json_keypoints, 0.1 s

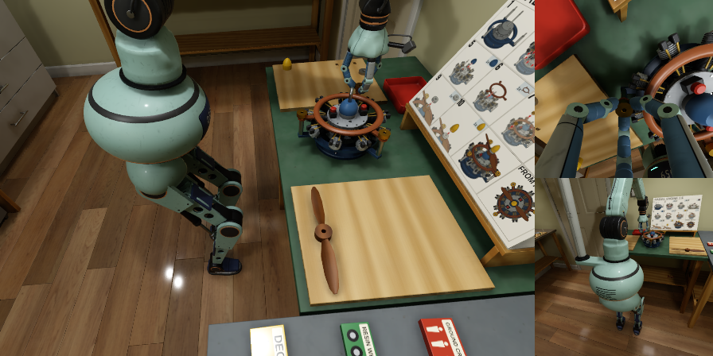R 484 -62 904, 0 0 -100, -88 -48 0, 18, tips 0 -17 146, 15 9 146, -14 9 146. Base. Camera 204 -758 1342, 2 67 -74, 100 -8 -4
{"arm": {"points": [483.5, -61.5, 1024.2, 500.1, -52.9, 904.2, 466.9, -71.2, 904.3], "thumb": [0.0, -16.6, 146.0], "index": [14.9, 8.9, 145.9], "middle": [-14.5, 8.7, 146.3]}, "base": [0.0, 0.0, 0.000]}

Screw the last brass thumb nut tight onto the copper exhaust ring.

{"arm": {"points": [482.9, -62.2, 1025.2, 498.2, -61.1, 905.2, 467.3, -64.3, 905.2], "thumb": [0.0, 1.4, 137.0], "index": [-6.1, -4.1, 132.9], "middle": [7.5, -4.3, 132.3]}, "base": [-0.2, 0.0, 0.000]}
